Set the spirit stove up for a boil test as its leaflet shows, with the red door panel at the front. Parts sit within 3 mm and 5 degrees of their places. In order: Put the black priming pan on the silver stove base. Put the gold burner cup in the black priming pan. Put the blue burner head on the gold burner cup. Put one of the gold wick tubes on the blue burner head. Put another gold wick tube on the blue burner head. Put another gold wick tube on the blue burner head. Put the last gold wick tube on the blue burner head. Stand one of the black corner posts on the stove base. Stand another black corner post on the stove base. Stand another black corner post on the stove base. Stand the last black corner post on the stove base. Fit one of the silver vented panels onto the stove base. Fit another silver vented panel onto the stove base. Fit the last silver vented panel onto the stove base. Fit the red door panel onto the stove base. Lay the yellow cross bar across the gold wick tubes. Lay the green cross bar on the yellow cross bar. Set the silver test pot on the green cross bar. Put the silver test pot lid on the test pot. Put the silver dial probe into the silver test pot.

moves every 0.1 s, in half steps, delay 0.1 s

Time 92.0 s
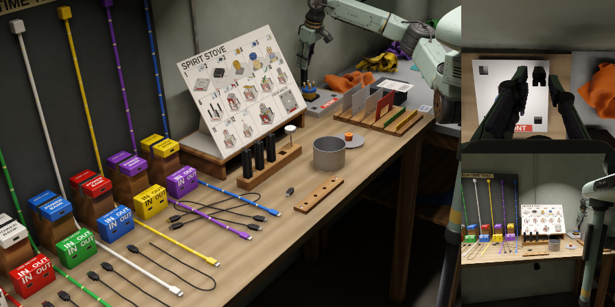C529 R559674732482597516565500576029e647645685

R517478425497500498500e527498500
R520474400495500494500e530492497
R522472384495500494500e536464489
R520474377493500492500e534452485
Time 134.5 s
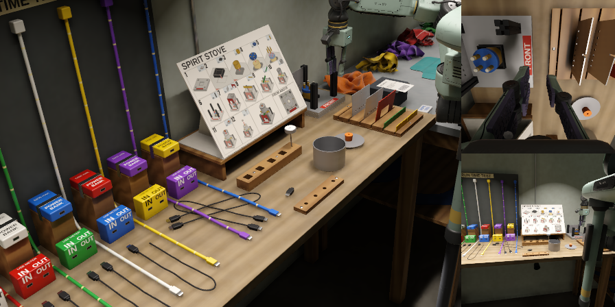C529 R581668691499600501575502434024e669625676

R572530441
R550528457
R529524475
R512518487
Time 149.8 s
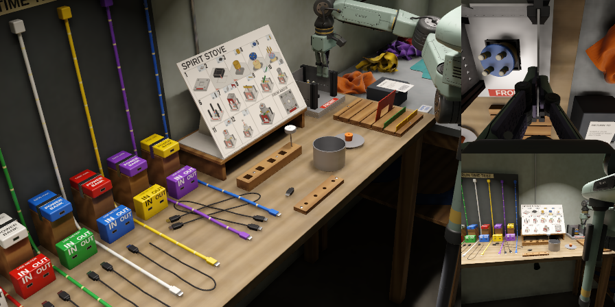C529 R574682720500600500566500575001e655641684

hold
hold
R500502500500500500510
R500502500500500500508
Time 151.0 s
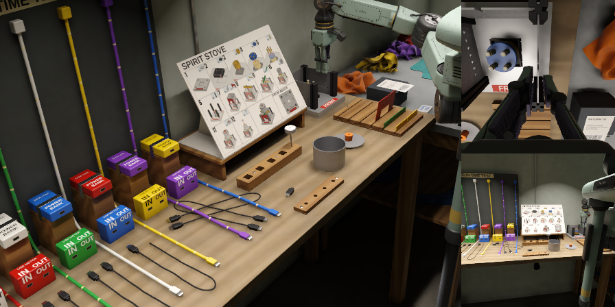C529 R574675720499600500566501575014e654638683

R537458451500580500500
R540466447500582500500
R541478446498580499500
R546490442498580499500
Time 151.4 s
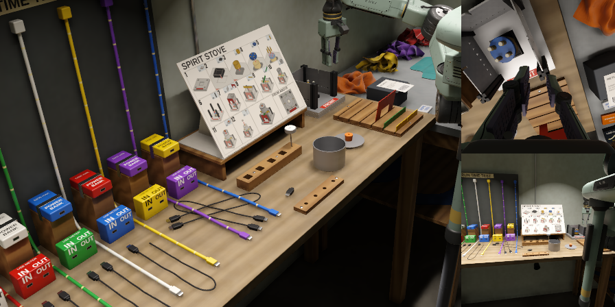C529 R581666711499600501593500536024e662631680

R550502440498580499500
R552514441497578500500
R552522441497576500500
R547528445497572500500e558504479
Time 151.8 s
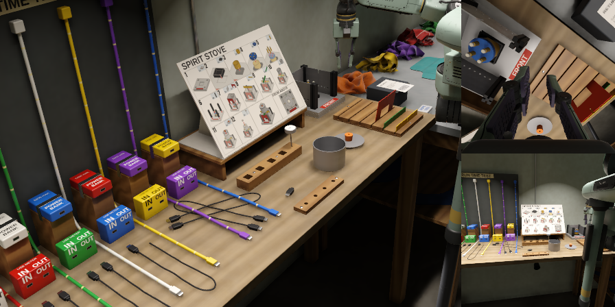C529 R591666699500600501598500478024e676626674

R537526455498560499500e546510485
R527522468498544499500
R517512480500526500500
R506504492499512502500
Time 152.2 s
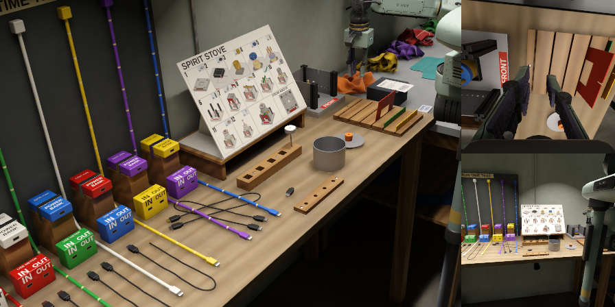C529 R599671689500600501579500439024e686626670

R501502498
hold
hold
B496503500
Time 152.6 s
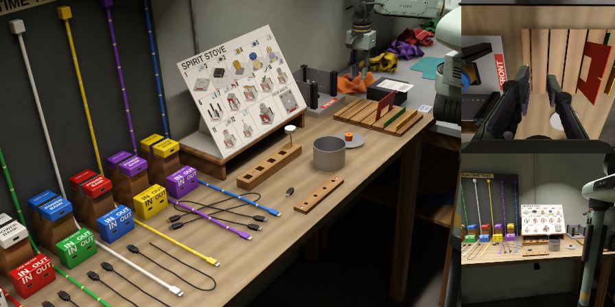C529 R600672688499600500575501434024e687625669

B486509500
B473517500
B464522500
B465522500
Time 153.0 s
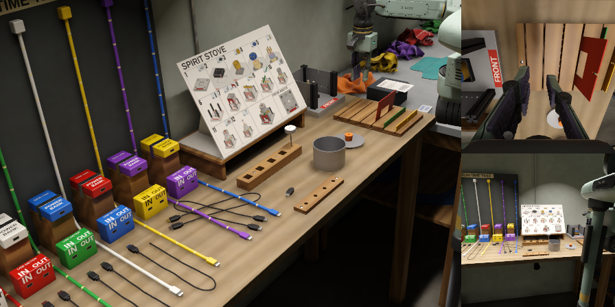C529 R600672682500600500576500434024e688626662

B475516500
hold
hold
R502502504 B500500500
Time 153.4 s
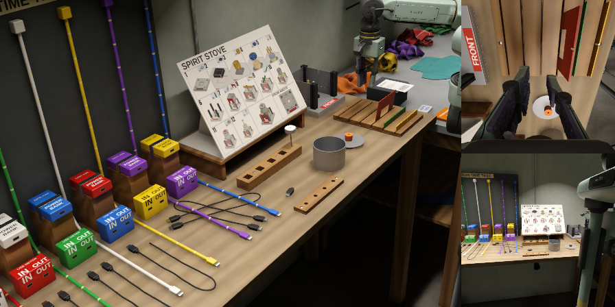C529 R602671668500600501576501435024e689625649

R518494493
R536490482
R549508482
R549528485498500499500
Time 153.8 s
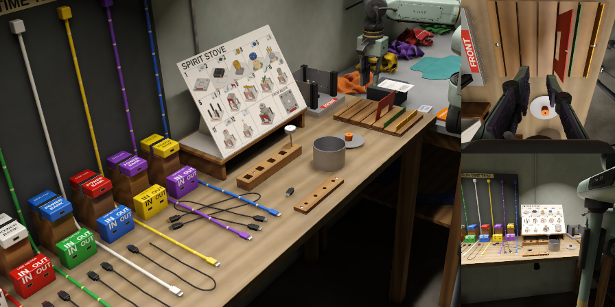C529 R606671666499600501576501435024e693626647

R535530487
R519524492
R507514498
hold
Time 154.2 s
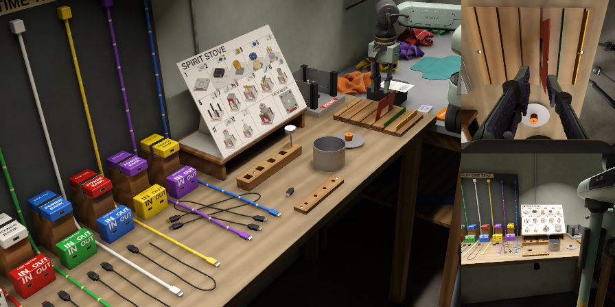C529 R613676664500600500576500435024e701629644

R500500500
hold
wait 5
R502518497
R505536494
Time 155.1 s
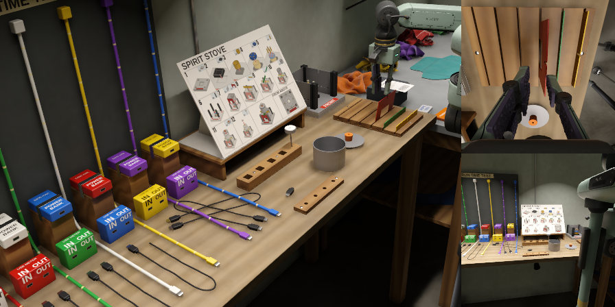C529 R614677664500600500576500435024e701629644

R505542494
R503536492
R502530494
R501526498500500500476
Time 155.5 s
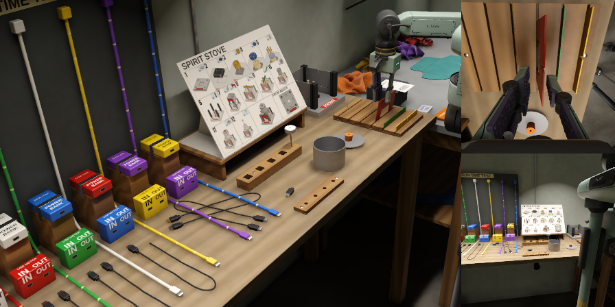C529 R614685662500600500576500434024e702633645

R498518503
R494510505
R494504505
hold
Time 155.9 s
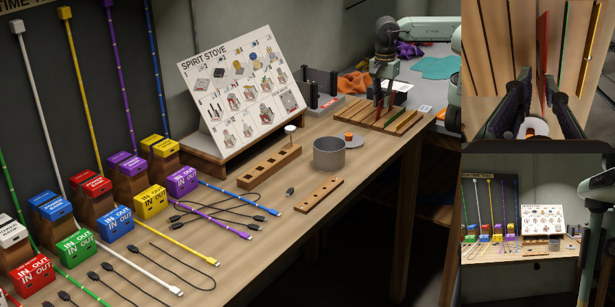C529 R614689663500600500576500434018e702634646

hold
hold
hold
hold
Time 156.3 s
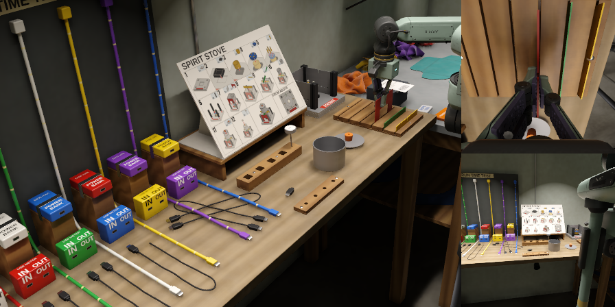C529 R614689663500600500576500434001e702635646

R500482500
R499466502
R488460506
R474464515
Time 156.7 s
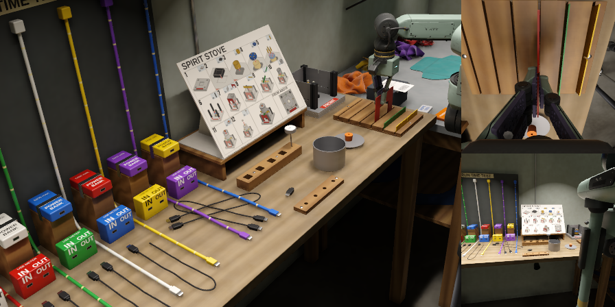C529 R614685663500600500575500434001e702633645

R454456531
R439444544
R427436553
R421436558500500500500
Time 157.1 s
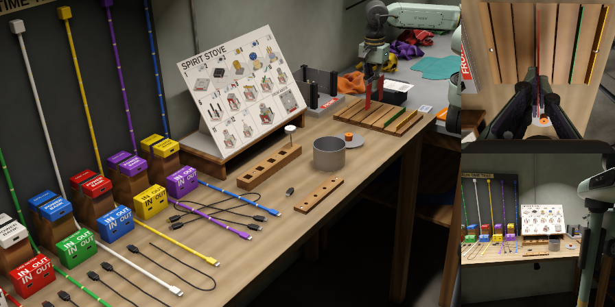C529 R605675669500600499576500434001e692628650

R413442565
R411454568
R407460570
R409466567
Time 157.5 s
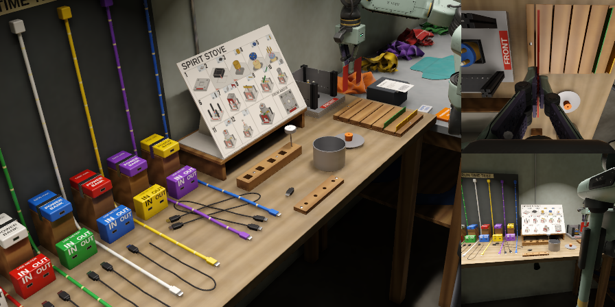C529 R587663683500600498576499435001e670624656

R423474555
R437480543
R461496528
R482508514
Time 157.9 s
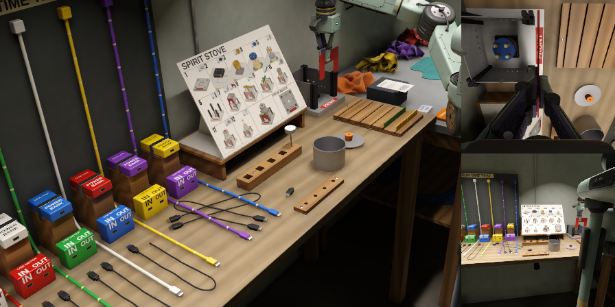C529 R570657695500600498576499435001e648623658

R495510506
hold
hold
hold
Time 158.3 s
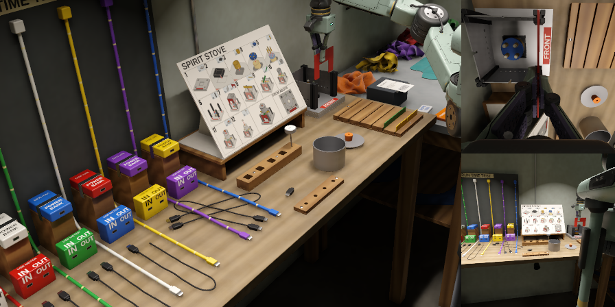C529 R568658697500600499576500435001e645624658

R503506500
R503512500
R503518500
R502520501
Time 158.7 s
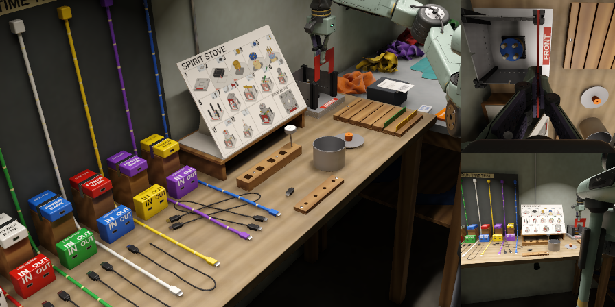C529 R568660696500600499576500434001e645625658

R500514500
hold
hold
hold
R500516500
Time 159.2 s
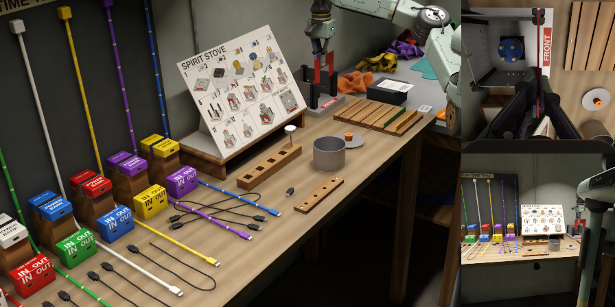C529 R568662696500600499576500434001e646626659

R500534500
R500546500
R500546500e512514507
R502548501e512514507
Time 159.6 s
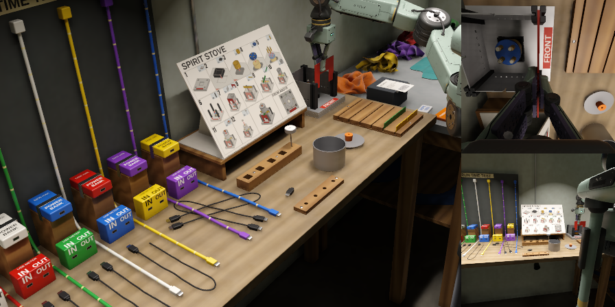C529 R568668696500600499576500435001e648628660

R502546501
R500546500
R500544500
R500536500
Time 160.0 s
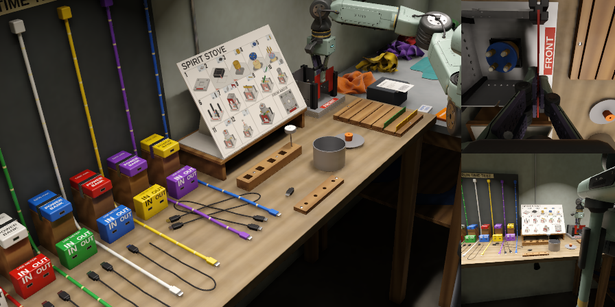C529 R568678696500600499576500435001e650632662

R500524500
R500512500
R500504500
hold
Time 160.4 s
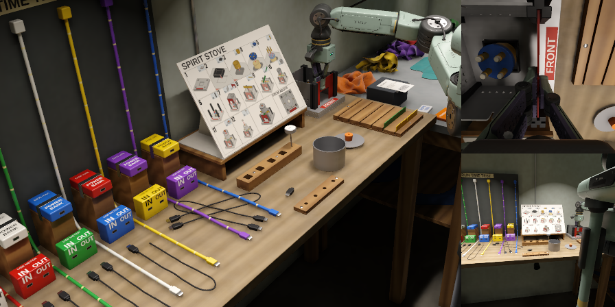C529 R568684696500600500576500434001e651634663

hold
R500502500500500500510
R500502500500500500508
hold
hold
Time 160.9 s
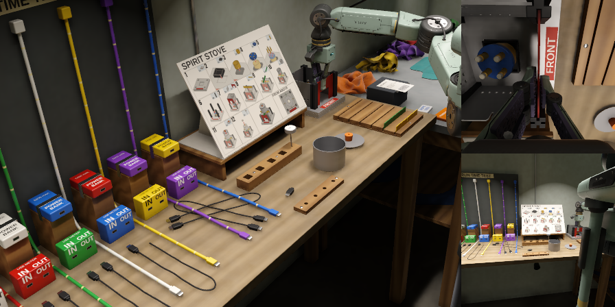C529 R568684696500600500576500434009e651635663

hold
hold
R500488500
R500468500
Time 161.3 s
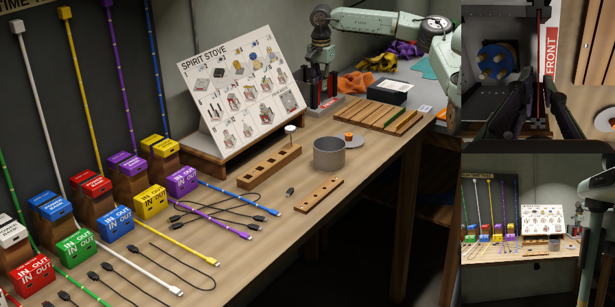C529 R568684696500600500576500434014e651635663

R502452497
R510442493
R532450477500500500506
R564468455
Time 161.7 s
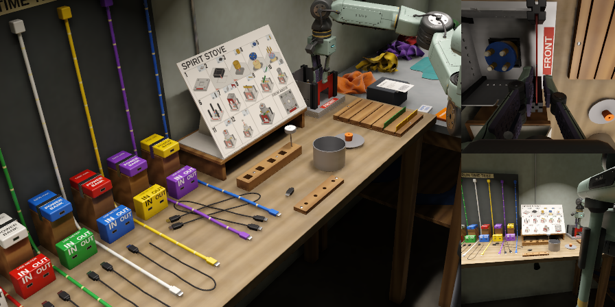C529 R569675696500600500576500435014e651631661

R587488438
R600504428
R599522425
R598538424
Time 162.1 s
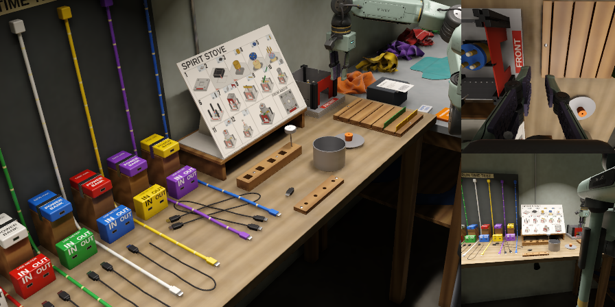C529 R586671684500600501576501435020e671627657

R597546425
R595548424e604516456
R593548423
R592546422
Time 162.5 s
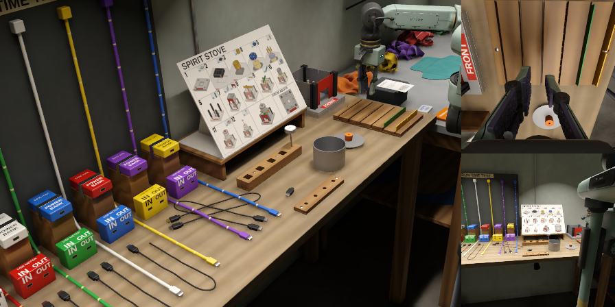C529 R603679670500600501576501435020e694629649

R587540428
R575532437
R556528452
R533524470
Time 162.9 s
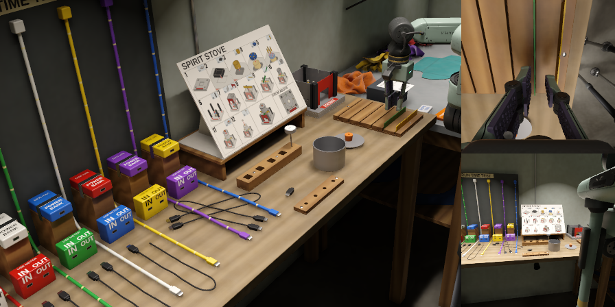C529 R624688652500600501576501434020e713635637

R515518486
hold
R501502498
hold
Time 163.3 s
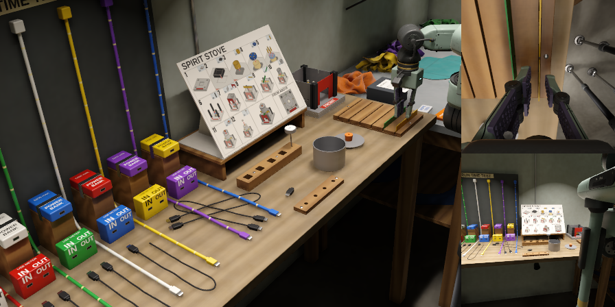C529 R628692648500600500576500434020e717638633

hold
hold
R500514500
R500530497
R500532497
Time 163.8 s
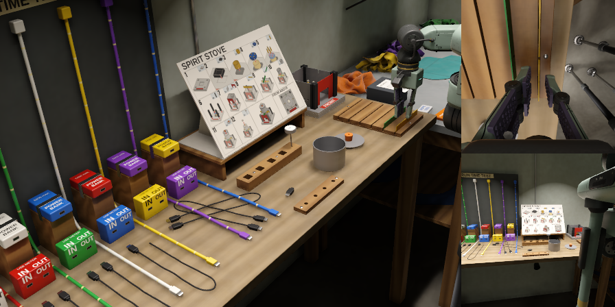C529 R628692648500600500576500434020e717638633

R498526499500500500480
R498518499
R498510499
hold
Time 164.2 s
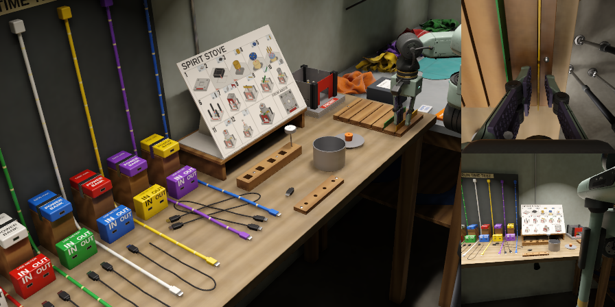C529 R628699648500600499576499435019e717640634

hold
hold
hold
hold
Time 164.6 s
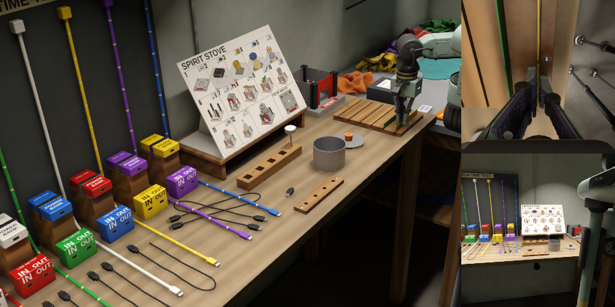C529 R628699648500600499576500435002e717640634

R500482500
R499466502
R490464510
R476466522
